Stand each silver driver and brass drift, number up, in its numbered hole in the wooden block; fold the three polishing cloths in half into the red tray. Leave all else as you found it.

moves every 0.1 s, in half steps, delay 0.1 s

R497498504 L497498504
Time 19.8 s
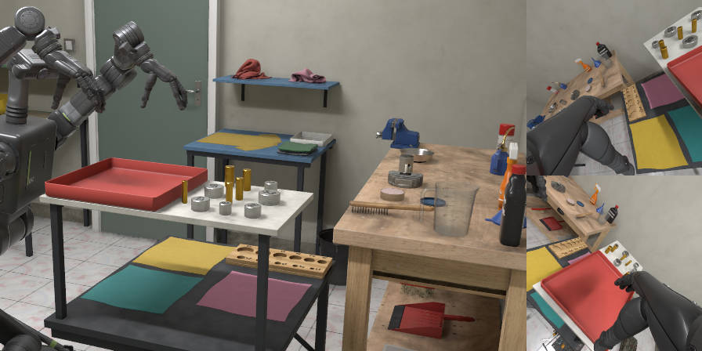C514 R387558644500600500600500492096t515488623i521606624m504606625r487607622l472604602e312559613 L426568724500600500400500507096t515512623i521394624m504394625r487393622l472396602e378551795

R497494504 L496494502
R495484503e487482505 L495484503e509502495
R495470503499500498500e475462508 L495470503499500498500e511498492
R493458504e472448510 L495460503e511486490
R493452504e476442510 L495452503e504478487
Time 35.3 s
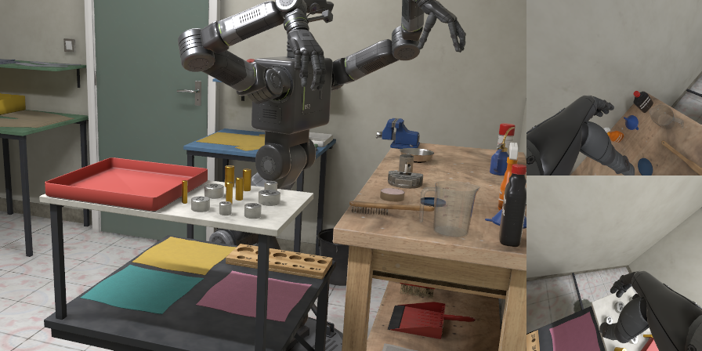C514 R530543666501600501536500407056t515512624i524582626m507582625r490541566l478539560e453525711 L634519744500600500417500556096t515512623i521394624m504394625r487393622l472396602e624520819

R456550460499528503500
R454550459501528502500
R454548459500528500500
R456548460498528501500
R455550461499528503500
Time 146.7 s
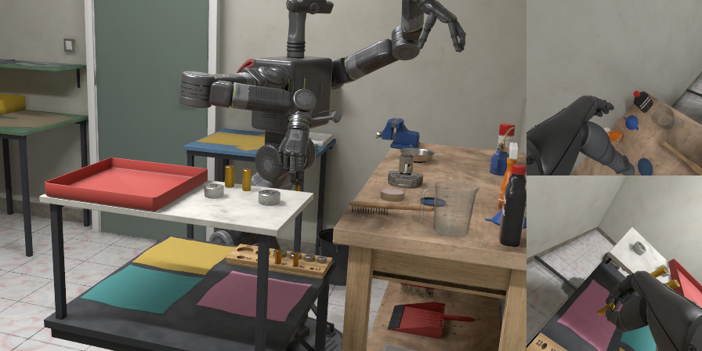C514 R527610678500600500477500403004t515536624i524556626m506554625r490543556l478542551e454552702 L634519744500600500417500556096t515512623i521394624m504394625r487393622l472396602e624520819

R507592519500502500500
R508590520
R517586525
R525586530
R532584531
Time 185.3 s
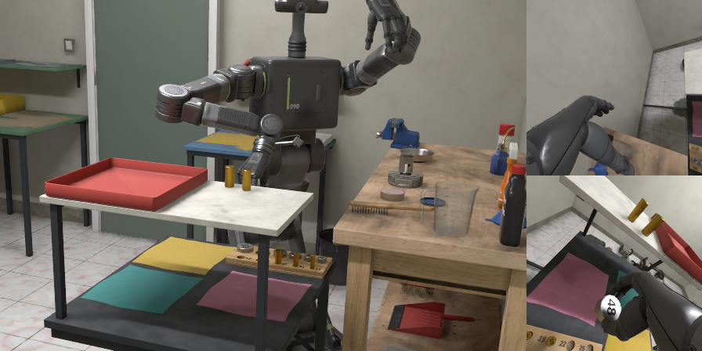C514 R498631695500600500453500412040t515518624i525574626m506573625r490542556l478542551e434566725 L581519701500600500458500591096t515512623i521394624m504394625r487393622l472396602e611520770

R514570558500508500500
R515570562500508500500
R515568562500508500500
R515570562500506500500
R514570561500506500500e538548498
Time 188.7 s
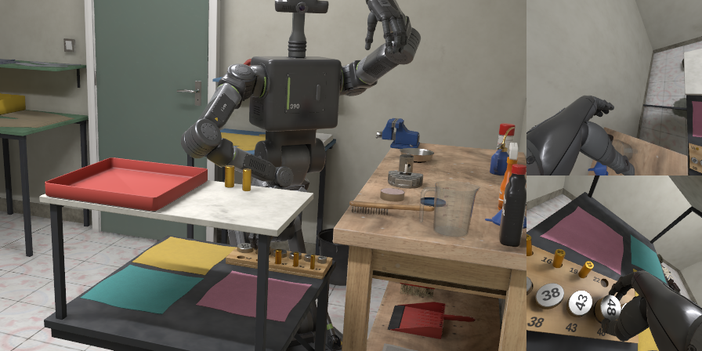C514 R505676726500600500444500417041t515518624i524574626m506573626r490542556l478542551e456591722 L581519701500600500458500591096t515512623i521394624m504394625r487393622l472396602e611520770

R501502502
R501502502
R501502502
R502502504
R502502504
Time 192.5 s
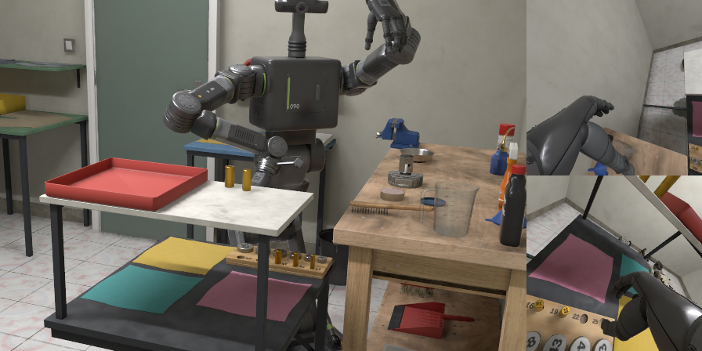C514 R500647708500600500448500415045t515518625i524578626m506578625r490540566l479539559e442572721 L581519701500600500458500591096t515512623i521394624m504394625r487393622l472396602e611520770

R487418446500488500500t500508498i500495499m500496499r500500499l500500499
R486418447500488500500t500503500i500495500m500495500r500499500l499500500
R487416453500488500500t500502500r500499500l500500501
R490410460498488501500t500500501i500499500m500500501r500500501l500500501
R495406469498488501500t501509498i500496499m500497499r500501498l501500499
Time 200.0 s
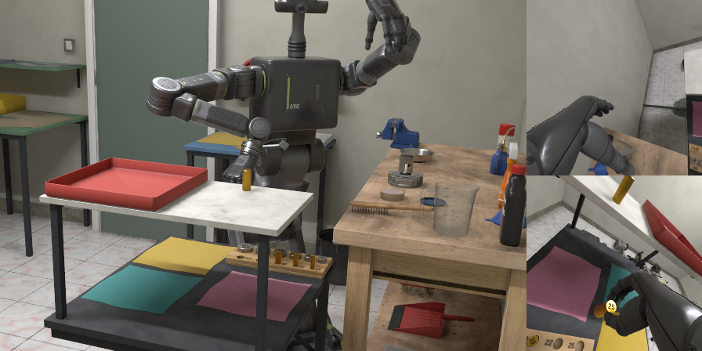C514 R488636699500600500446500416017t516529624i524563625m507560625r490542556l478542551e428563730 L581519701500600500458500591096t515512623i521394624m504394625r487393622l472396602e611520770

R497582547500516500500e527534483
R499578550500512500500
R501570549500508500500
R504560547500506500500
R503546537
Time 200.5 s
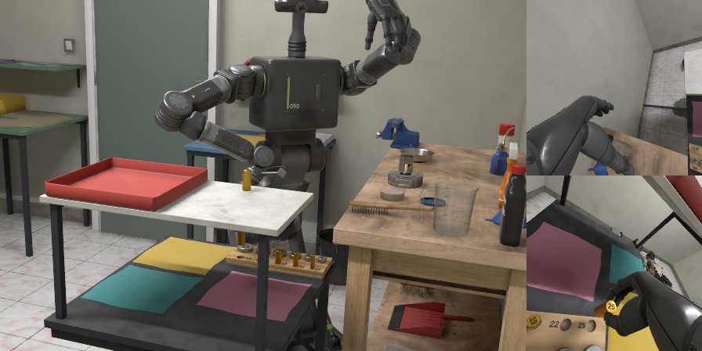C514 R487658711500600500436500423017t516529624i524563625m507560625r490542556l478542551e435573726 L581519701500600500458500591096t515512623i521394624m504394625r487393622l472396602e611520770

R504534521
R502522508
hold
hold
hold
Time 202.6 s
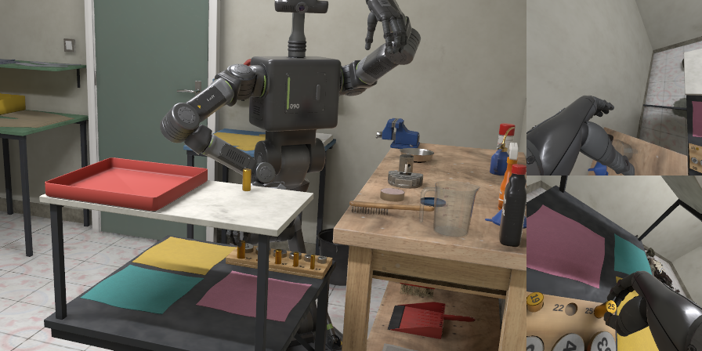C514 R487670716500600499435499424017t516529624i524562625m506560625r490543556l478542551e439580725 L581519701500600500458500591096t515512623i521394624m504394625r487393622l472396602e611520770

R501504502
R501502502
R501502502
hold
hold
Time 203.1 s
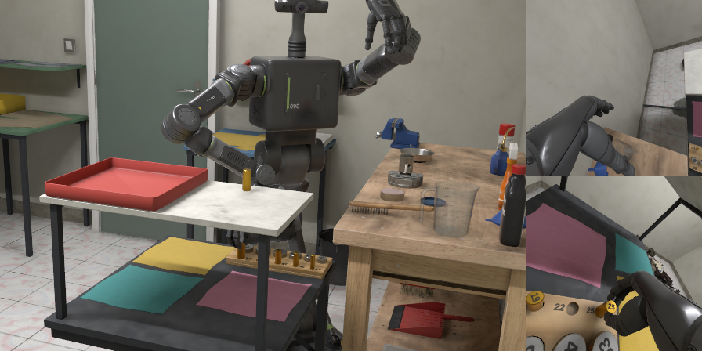C514 R487672716500600499435499424017t516529624i524562625m506560625r490543556l478542551e440581725 L581519701500600500458500591096t515512623i521394624m504394625r487393622l472396602e611520770

hold
Rt500508498i499496499m500495498
Rt500499500i500499500m500499500
Ri500501500m500501500
Rt500499500i500502500m500502500
Rt500499500i500503500m500503500
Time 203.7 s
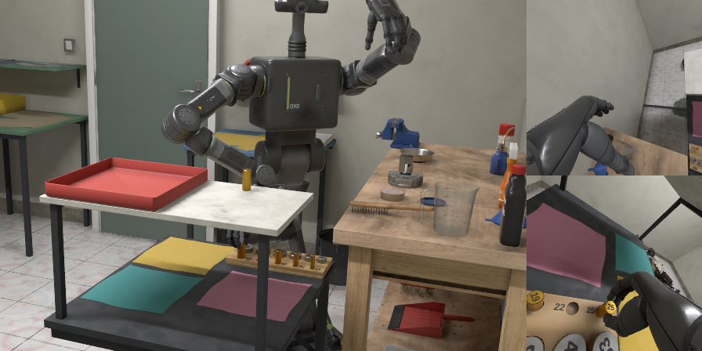C514 R487672716500600499435499424020t516527624i524563625m506561625r490543556l478542551e440581725 L581519701500600500458500591096t515512623i521394624m504394625r487393622l472396602e611520770

R501498502t500498500i500503500m500503500
Rt500494500i500506500m500509500r500500503l500499503
Rt500494500r500499504
Rt500497500r501497505l501498506
Rt500501500r500498505l500499503
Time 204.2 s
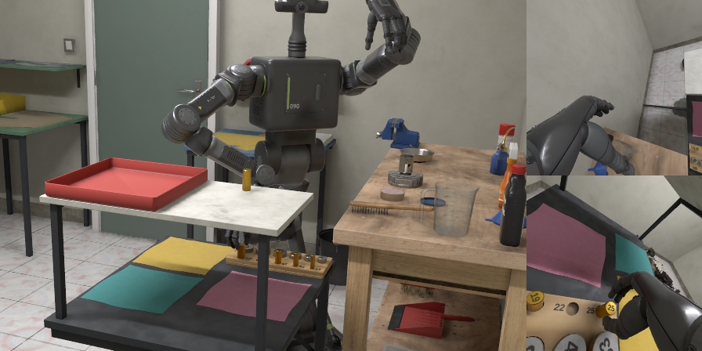C514 R487672715500600499435499424032t515522624i524569625m506569625r490542558l478541553e440581725 L581519701500600500458500591096t515512623i521394624m504394625r487393622l472396602e611520770

Rr500500504l500500503
Rr500501503l500500502
Rr500500502
Rr500500502
Rl501500501
R502490504r500500501
R502478504
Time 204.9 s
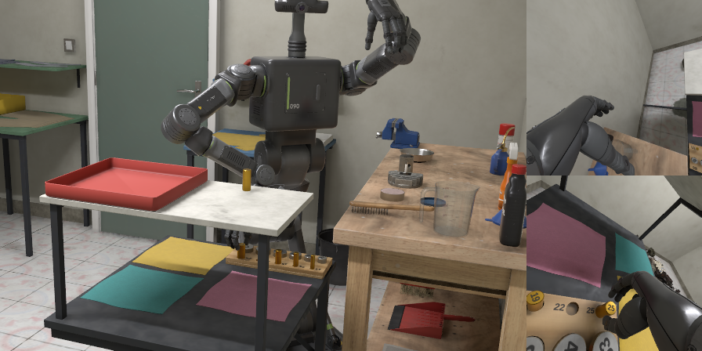C514 R487672716500600499435499424033t516523624i524571625m506571625r490541565l478540558e440581725 L581519701500600500458500591096t515512623i521394624m504394625r487393622l472396602e611520770

R500462500l500499501
R500448496
R500438482
R503430467
R504426455500496500500
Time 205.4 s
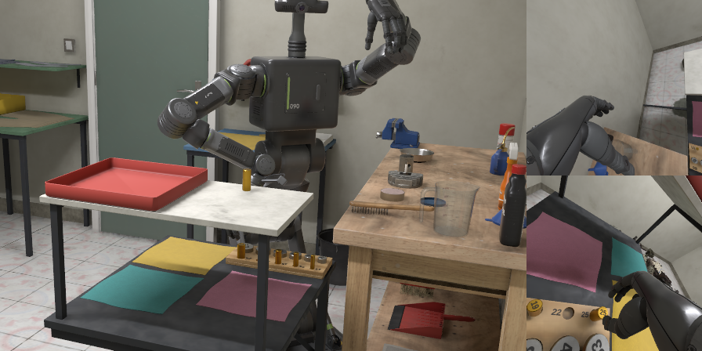C514 R487663715500600499435499424033t516523624i524571625m506571625r490541566l479539559e437576726 L581519701500600500458500591096t515512623i521394624m504394625r487393622l472396602e611520770

R506424452500492500500
R508420455500488500500m500499500
R511416460500484500500
R513412464500480500500
R515414468500480500500e482460509
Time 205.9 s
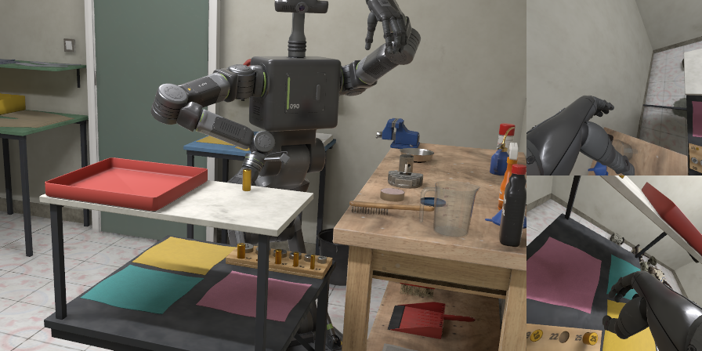C514 R489642702500600500441500419033t516523624i524571625m506571625r490541566l478539560e431566727 L581519701500600500458500591096t515512623i521394624m504394625r487393622l472396602e611520770

R515412468500482500500e488458506
R516412469500482500500e490466507
R516412471500484500500e494474505
R516412474498486501500e495474503
R515412472498486501500e499472503
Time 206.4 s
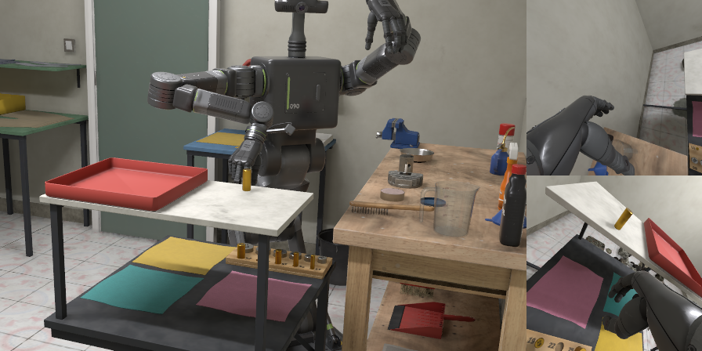C514 R492622694500600500455500411032t516523624i524571625m506570625r490541566l478539560e428556729 L581519701500600500458500591096t515512623i521394624m504394625r487393622l472396602e611520770

R515412472500486500500
R517410473500486500500
R516410471500486500500
R512420462500486500500
R504434451498490501500
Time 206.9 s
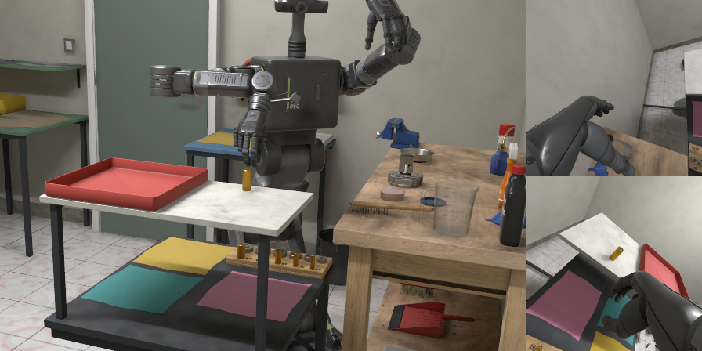C514 R497597685500600500468500405032t516523624i524571625m506570625r490541566l478539560e428549729 L581519701500600500458500591096t515512623i521394624m504394625r487393622l472396602e611520770

R496446437498492501500
R491458426500492500500
R487466419500494500500
R486472417497494499500
R488482416497494499500
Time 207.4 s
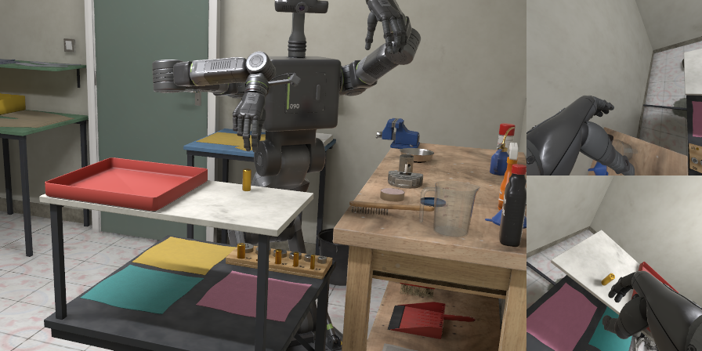C514 R496584669500600501475501403032t516523624i524571625m506570625r490541566l478539560e432546727 L581519701500600500458500591096t515512623i521394624m504394625r487393622l472396602e611520770

R488494416498492501500
R489504427498494501500e522494486
R491514444498496501500e519498488
R494522467
R498528488
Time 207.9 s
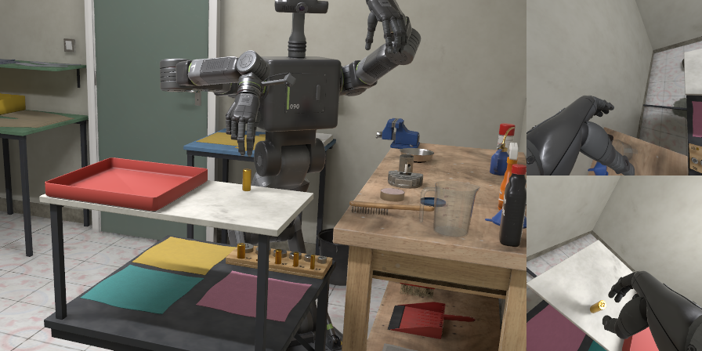C514 R492583646500600501481501402032t516523624i524571625m506570625r490541566l478539560e438545723 L581519701500600500458500591096t515512623i521394624m504394625r487393622l472396602e611520770

R500524500
hold
hold
hold
R502504504t499501500i500499500
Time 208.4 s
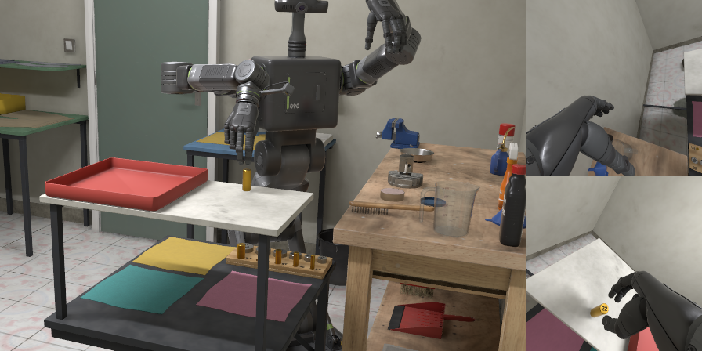C514 R492588644500600500481500402032t516523624i524571625m506570625r490541566l478539560e438547722 L581519701500600500458500591096t515512623i521394624m504394625r487393622l472396602e612520770

R502512504500498500500
R501522502
R503526501
R501524502
R502516504
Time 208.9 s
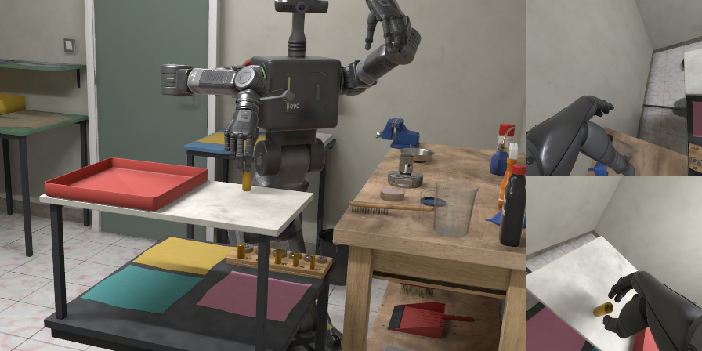C514 R492593644500600500482500402031t515524624i524570625m506570625r490541566l478539560e438548722 L581519701500600500458500591096t515512623i521394624m504394625r487393622l472396602e611520770

R502506504
hold
hold
Rt500504500i500495500m500495500
hold
Rt500504500i500495500m500495500
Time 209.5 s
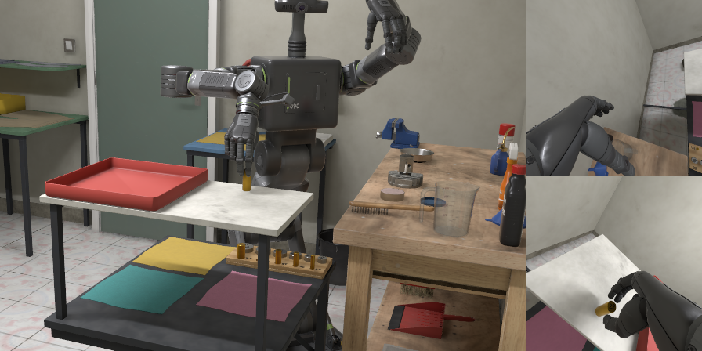C514 R492595644500600500482500402027t515526624i524567626m506568626r490541566l478539560e438549722 L581519701500600500458500591096t515512623i521394624m504394625r487393622l472396602e612520770

Rt500504500i500494500m500495500
Rt500504500i500495500m500495500
Rt500504500i500494500m500494500
Rt500499500i499499500m500494500
Rt500501499i499498499m500499499
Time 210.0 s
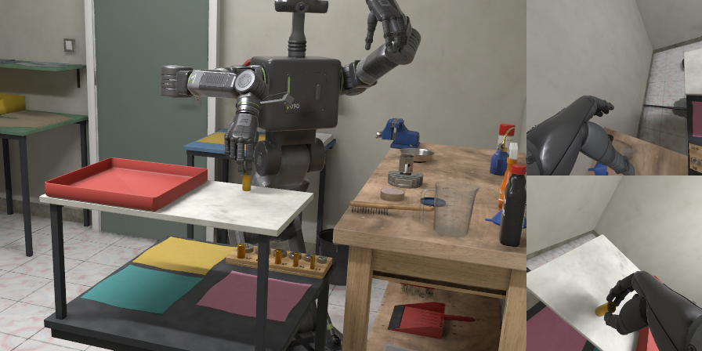C514 R492595644500600500482500402016t515530625i524561626m506561626r490541566l478539560e438549722 L581519701500600500458500591096t515512623i521394624m504394625r487393622l472396602e612520770

Rt501509498i499495498m500498498r500500499l501500499
Rt501515496i499493498m500496497r500500497l501500497
hold
Rr500500497l501500497
Ri499493498m500495498r500500497l501500497
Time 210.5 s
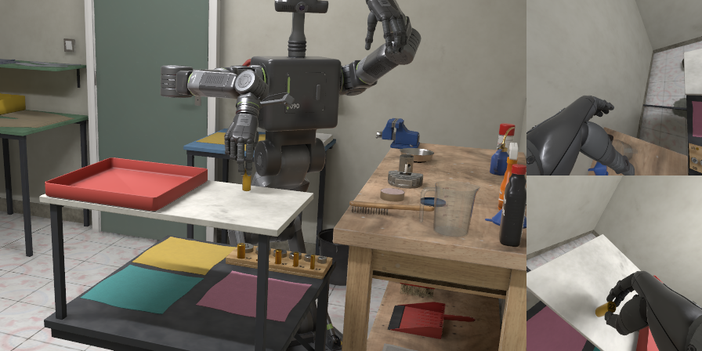C514 R492595644500600500482500402014t515531624i524561626m506560625r490540563l479539557e438549722 L581519701500600500458500591096t515512623i521394624m504394625r487393622l472396602e612520770

hold
Rr500500497l500500498
R501490502r500500497l500500498
R502478504
R504466512t502514496i498492497m499494497r500501498l500501498
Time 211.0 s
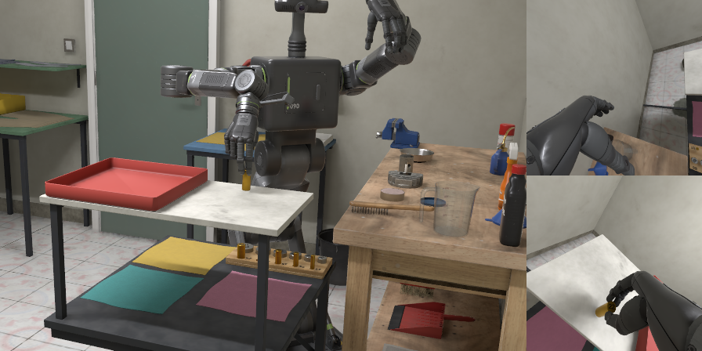C514 R492594644500600500482500402014t515531624i524561626m507560625r491540559l479539553e438549722 L581519701500600500458500591096t515512623i521394624m504394625r487393622l472396602e612520770

R506462524500502500500
R508464545500504500500r499501498
R513472568500506500500t502516495i498491497m500493498r499501499l500501499
R517486584500508500500t502517495
R519498589500508500500r500502499
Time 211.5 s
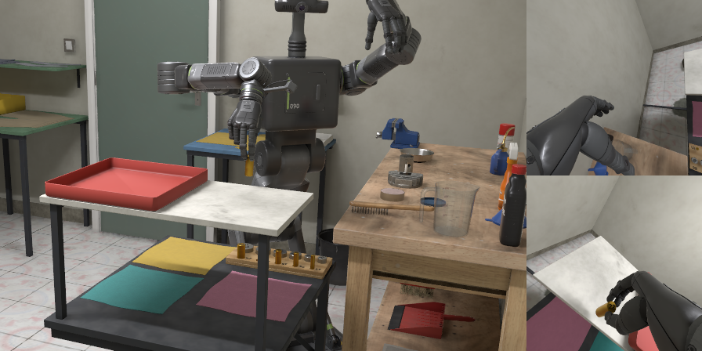C514 R494587655500600500479500402014t515531624i524560625m506559625r490541557l479541551e435547724 L581519701500600500458500591096t515512623i521394624m504394625r487393622l472396602e612520770

R518510590500508500500l500501500
R517520588500508500500
R518530586502508499500
R516538578502508499500
R512552566502510499500
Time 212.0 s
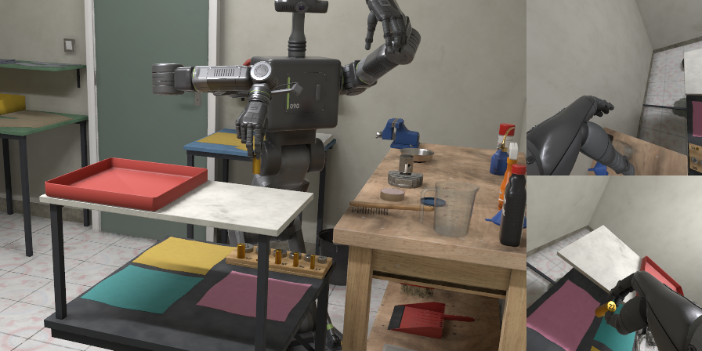C514 R498592677500600499472499404014t515531624i524561626m506560625r490543556l478542551e431548727 L581519701500600500458500591096t515512623i521394624m504394625r487393622l472396602e611520770

R508566550501510502500e504516495
R505578536501510502500e510514493
R504584529500510500500
R501586529500512500500
R501584529500510500500
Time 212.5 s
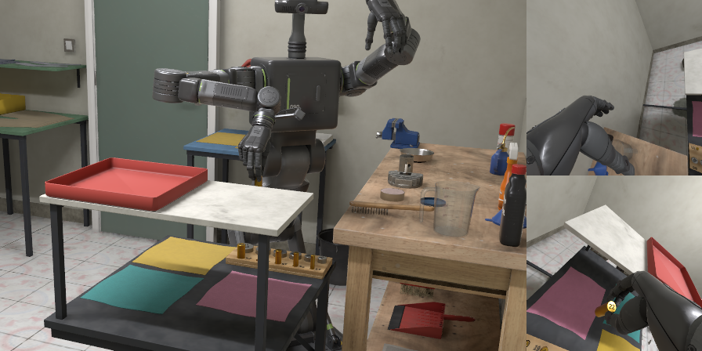C514 R499612687500600500463499407014t515531624i524561626m506560625r490543556l478542551e432553726 L581519701500600501458500591096t515512623i521394624m504394625r487393622l472396602e611520770

R503584528500510500500
R502586530500510500500
R503584532500510500500
R505582536500510500500
R504580538500510500500
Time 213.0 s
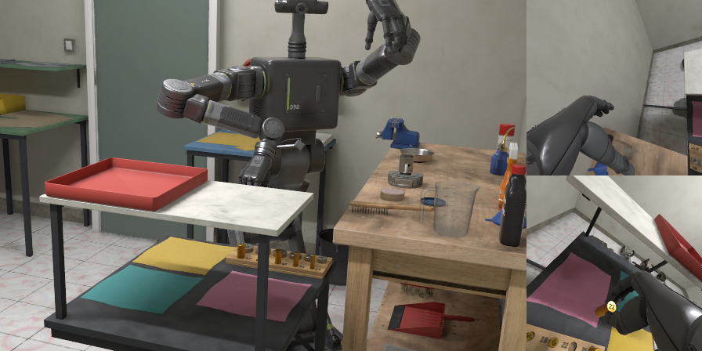C514 R500635695500600500454500411014t515531624i524561626m506560625r490543556l478542551e436562723 L581519701500600500458500591096t515512623i521394624m504394625r487393622l472396602e611520770

R505580540500508500500
R506578542500506500500
R508576545500506500500
R511566546
R512556544500502500500
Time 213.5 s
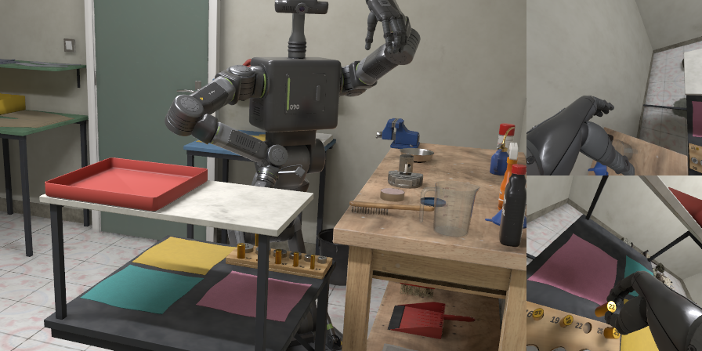C514 R501657705500600500448500414014t515531624i524561626m506560625r490543556l478542551e443574721 L581519701500600500458500591096t515512623i521394624m504394625r487393622l472396602e611520770

R510544531
R505534518
R502522508
hold
hold
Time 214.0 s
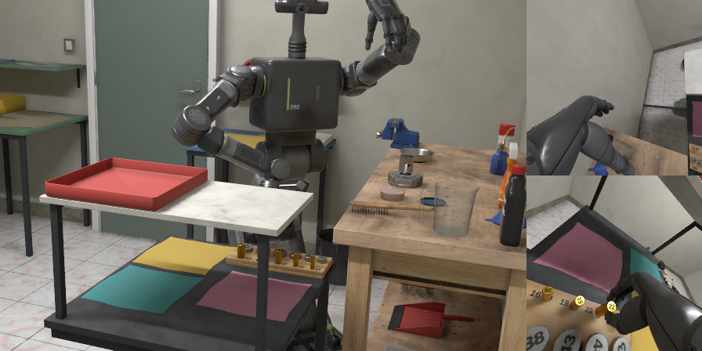C514 R503667711500600500448500415014t515531624i524561626m506560625r490543556l478542551e448582721 L581519701500600500458500591096t515512623i521394624m504394625r487393622l472396602e611520770

hold
hold
hold
R500496500
hold
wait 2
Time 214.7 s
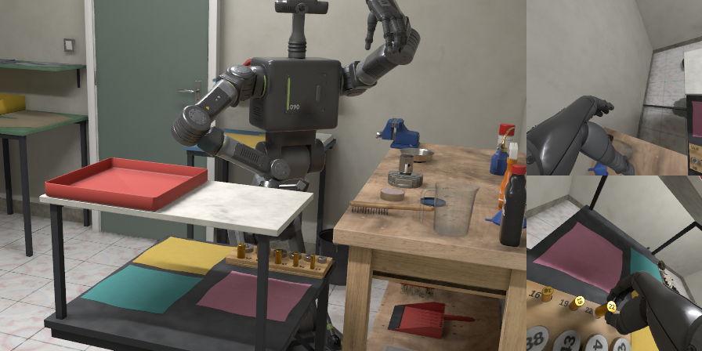C514 R502667710500600500448500415014t515531624i524561626m506560625r490543556l478542551e448582721 L581519701500600500458500591096t515512623i521394624m504394625r487393622l472396602e611520770

R502500504
R500502504497500499500e506498499
R500504504
R502504504496500502500
hold
hold
